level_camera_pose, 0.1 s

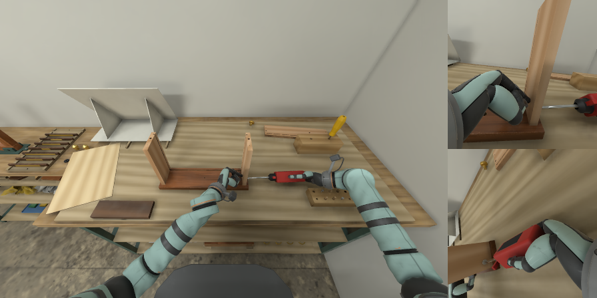R 254 517 343, -100 8 0, 7 79 61, 35, tips 14 16 104, 16 63 105, 5 63 105. L 64 514 343, 79 52 33, 25 21 -94, 0, tips 18 -37 68, 14 -40 105, 5 -36 62. Base. Head 0 42. Camera 583, 0 72 69, 100 0 0
R564629336400508500507579561035t500500500i500500500m500500500 L516628336579552533525521406000t500500500i500500500m500500500 B500500500 E500500

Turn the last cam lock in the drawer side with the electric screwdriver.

R563629336400508500506579561021t505544478i501467487m500482493 L516628336579552532525521405000
